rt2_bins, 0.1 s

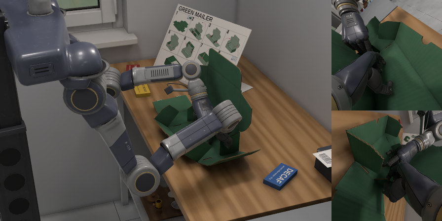R 551 -126 841, 45 1 -89, -2 100 0, 0, tips 18 38 106, 20 52 108, 6 45 63, -10 43 56, -22 42 51. L 522 -18 808, 1 -2 -100, -1 100 -2, 38, tips 14 -11 114, 15 -85 116, 6 -44 74, -10 -40 66, -21 -39 60. Base. Camera -191 -1319 1769, 35 79 -50, 91 -41 0

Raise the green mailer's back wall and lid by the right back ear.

0 129 128 128 128 128 128 255 128 128 128 128 128 128 128 128 128 128 128 128 128 128 128 128 132 145 127 135 133 158 129 128 128 128 128 128 128 128 128 128 128 128 128 128 128 128 128 128
